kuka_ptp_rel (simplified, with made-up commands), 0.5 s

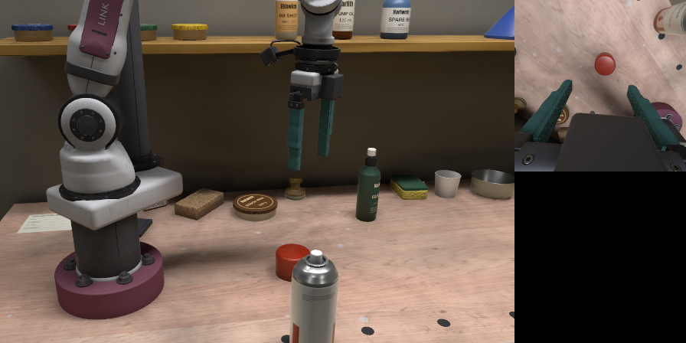R joints -45 10 112 -18 70 25, 230 237 218, -3 0 -100, 0 -100 0, 80. Camera 589 -391 448, -56 76 -34, 80 60 1

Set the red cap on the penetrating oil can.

PTP_REL {A1 1.56, A2 11.19, A3 10.06, A4 10.07, A5 -23.26, A6 2.60}
